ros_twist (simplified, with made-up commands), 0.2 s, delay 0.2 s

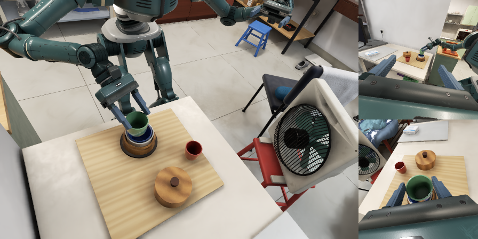R 515 -269 151, 77 28 -57, 35 -94 1, 67. L 390 333 325, 31 -95 -7, -95 -31 -10, 110. Base. Camera 858 -447 639, -45 46 -77, 53 83 19

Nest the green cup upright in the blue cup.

right_twist: {linear: {x: 0.000, y: 0.002, z: -0.099}, angular: {x: 0.00, y: 0.00, z: 0.00}}
right_gripper: {position: 0.062}
left_twist: {linear: {x: 0.000, y: 0.000, z: 0.000}, angular: {x: 0.00, y: 0.00, z: 0.00}}
left_gripper: {position: 0.110}
cmd_vel: {linear: {x: 0.000, y: 0.000}, angular: {z: 0.00}}
